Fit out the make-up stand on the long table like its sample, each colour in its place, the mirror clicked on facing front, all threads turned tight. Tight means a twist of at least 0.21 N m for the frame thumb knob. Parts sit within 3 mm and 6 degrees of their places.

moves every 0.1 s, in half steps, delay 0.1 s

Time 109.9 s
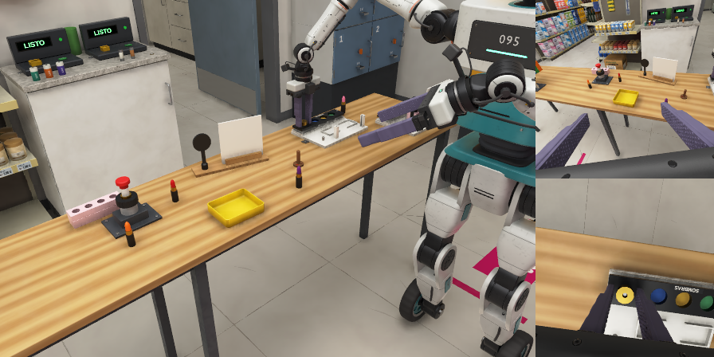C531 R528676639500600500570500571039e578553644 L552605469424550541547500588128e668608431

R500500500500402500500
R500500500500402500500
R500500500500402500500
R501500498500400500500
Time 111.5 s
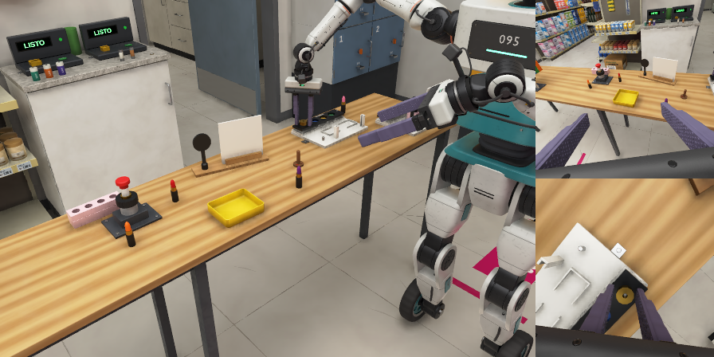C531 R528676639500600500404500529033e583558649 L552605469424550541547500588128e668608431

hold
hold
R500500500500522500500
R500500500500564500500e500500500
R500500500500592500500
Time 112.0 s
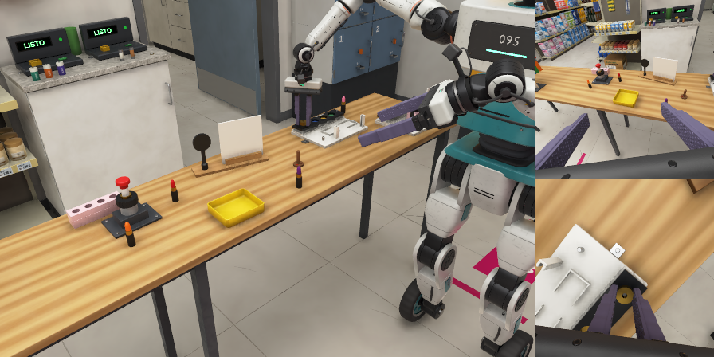C531 R528676639500600500406500535027e582558649 L552605469424550541547500588128e668608431

R500500500500600500500
R500500500500600500500
R500500500500600500500
R500500500499602502500
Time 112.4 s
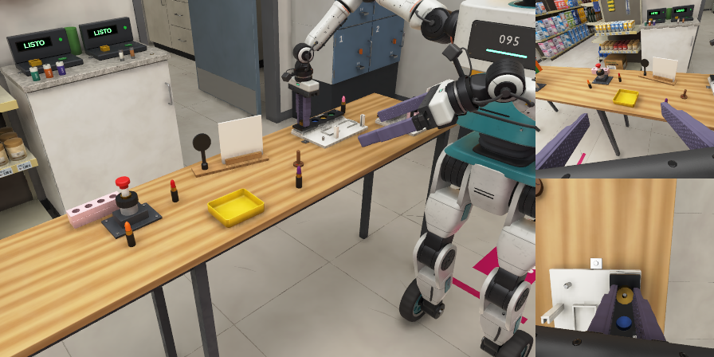C531 R528676639500600500454500589027e581557648 L552605469424550541547500588128e668608431

R500500500499602502500
R500500500500600500500
R500500500500600500500
R500500500500602500500
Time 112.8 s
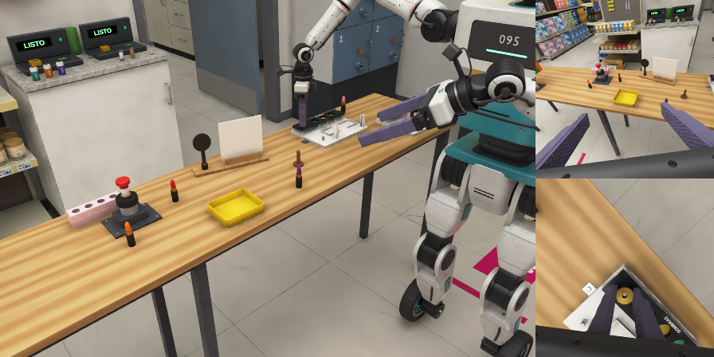C531 R528676639500600500530500595027e580555645 L552605469424550541547500588128e668608431

R500500500500604500500e494492492
R500500500500606500500
R500500500500604500500
R500500500500580500500
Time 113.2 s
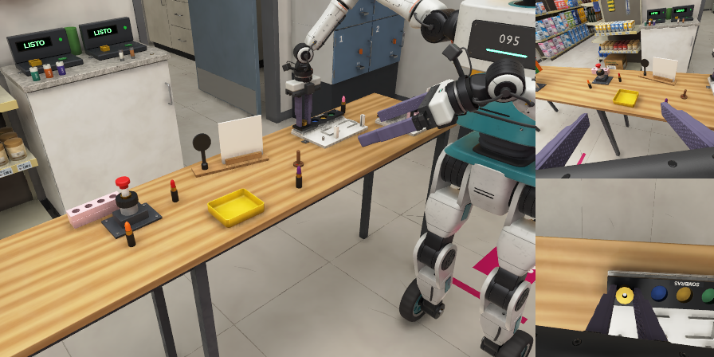C531 R528676639500600500588500548030e578553643 L552605469424550541547500588128e668608431

R500500500500540500500
hold
hold
R500500500500540500500
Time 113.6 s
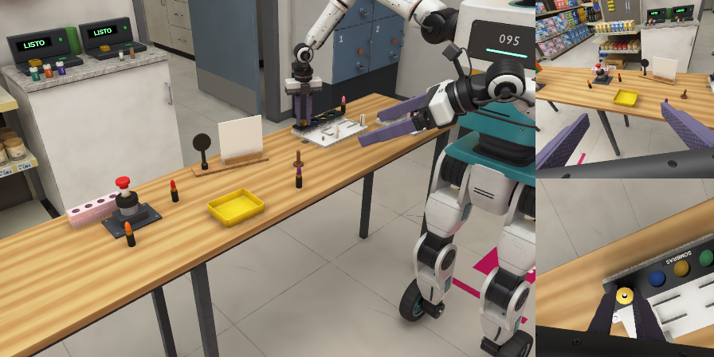C531 R528676639500600500599500514027e577552641 L552605469424550541547500588128e668608431

R500500500500580500500
R500500500500594500500
R500500500500588500500
R502500501500556500500
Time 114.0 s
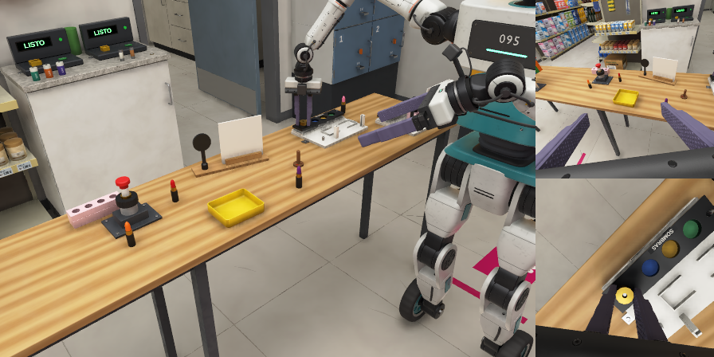C531 R528676639500600500595500469030e575550639 L552605469424550541547500588128e668608431

hold
hold
R500500500501500498518
hold
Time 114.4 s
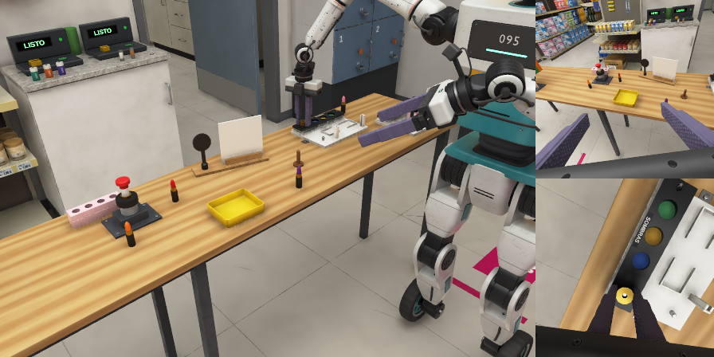C531 R528676639499600500584500446027e574549637 L552605469424550541547500588128e668608431

hold
hold
R500498500
R500488500
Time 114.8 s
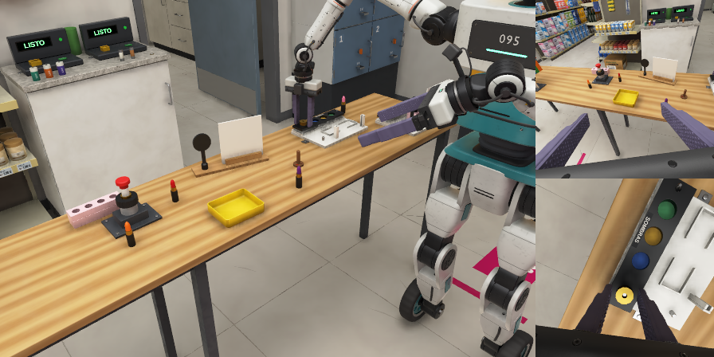C531 R528676639500600500584500446045e573549637 L552605469424550541547500588128e668608431

R500476500
R500472500
R500476500500492500500
R500486500500458500500
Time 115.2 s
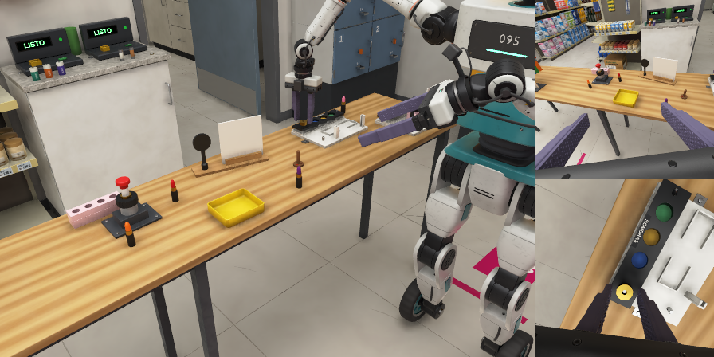C531 R528672639500600500584500447045e575546636 L552605469424550541547500588128e668608431

R502494501500420500500
R502496501500404500500e521514529
R500496500500400500500
R498496499500400500500
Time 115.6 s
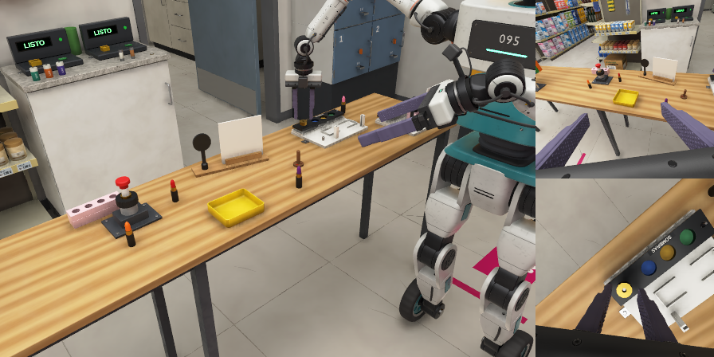C531 R528670639500600500600500495045e578546640 L552605469424550541547500588128e668608431

R500496500500400500500
R500496500500400500500
R499496502500402500500
R499496502500402500500
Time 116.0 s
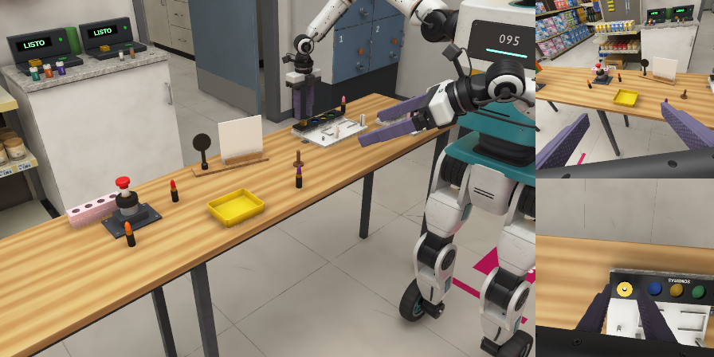C531 R528669639500600500575500566045e582549644 L552605469424550541547500588128e668608431

R500496500500400500500
R501496498500400500500
R500498500500408500500
R500498500500444500500
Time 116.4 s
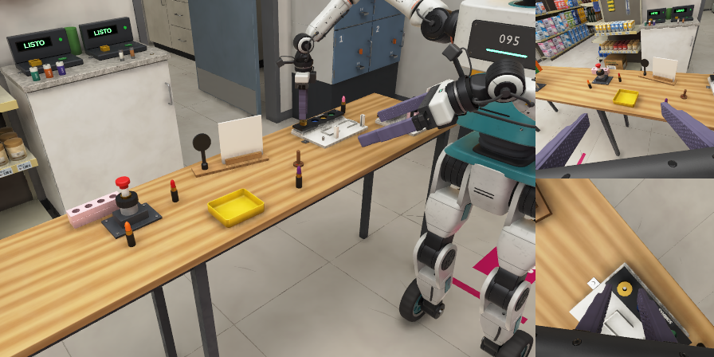C531 R528668639500600500508500600045e584551647 L552605469424550541547500588128e668608431

R500498500500480500500
hold
hold
R500480500
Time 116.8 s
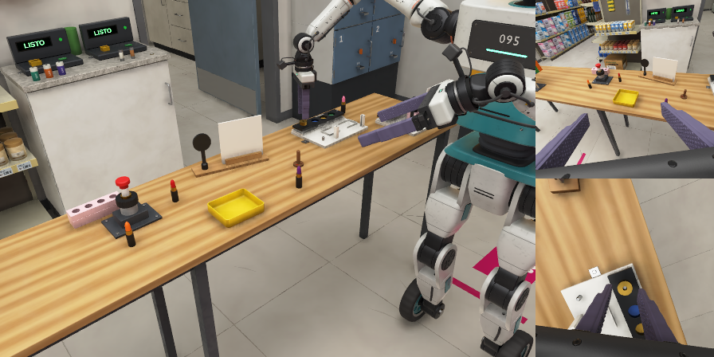C531 R528668639500600500482500598045e585552648 L552605469424550541547500588128e668608431

R500456500
R500430500
R500414500
R501412498e535466499
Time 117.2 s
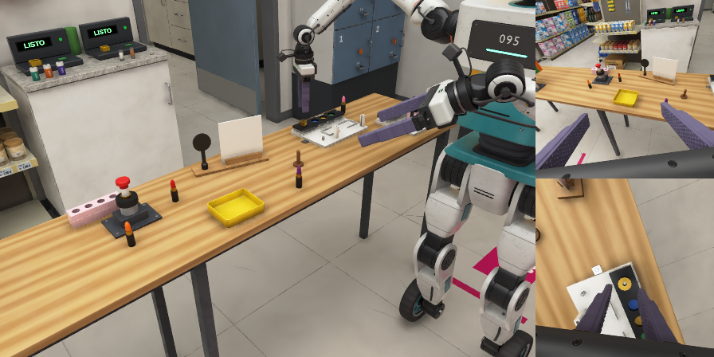C531 R528659639500600500482500598045e588547648 L552605469424550541547500588128e668608431

R501418498e531472500
R500434500
R500454500
R500478500
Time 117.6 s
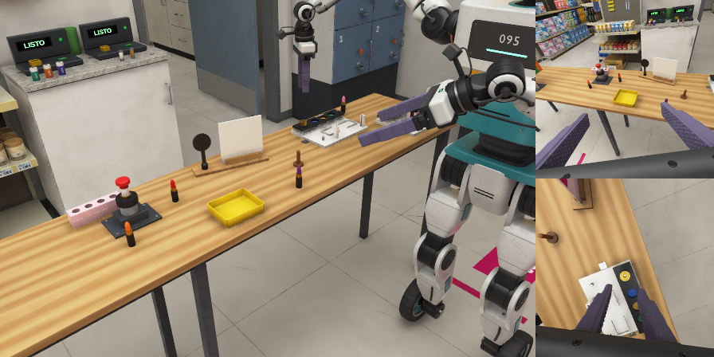C531 R528641639500600500482500598045e595540647 L552605469424550541547500588128e668608431

R500494500
hold
hold
B502500500
B507500500
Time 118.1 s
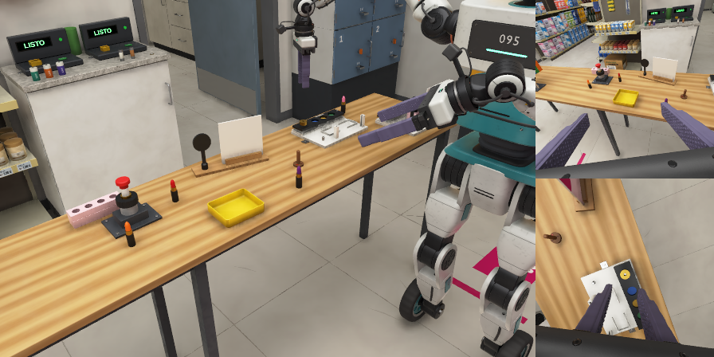C531 R528638639500600500482500598045e596539647 L552605469424550541547500588128e668608431

B516500500
B525500500
B534500500
B541500500
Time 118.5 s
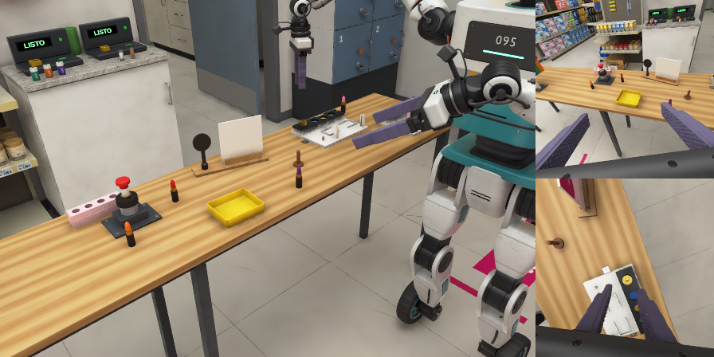C531 R525638636500600499482501598045e591539643 L549604466424550541547500588128e663608427

B547500500
B553500500
B558500500
B562500500
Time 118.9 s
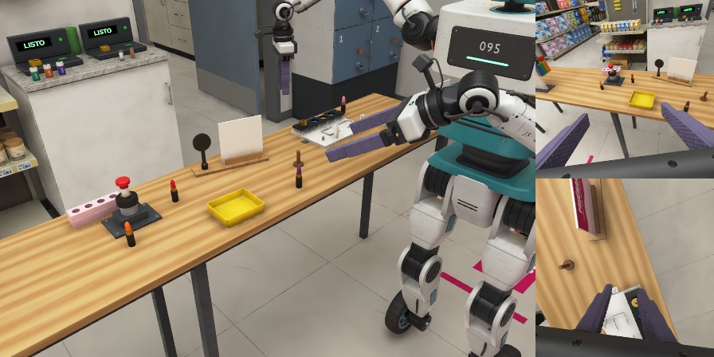C531 R510638623500600499482500598045e575539630 L534605454424550541547500588128e647608414

B565500500
B567500500
B568500500
B568500500
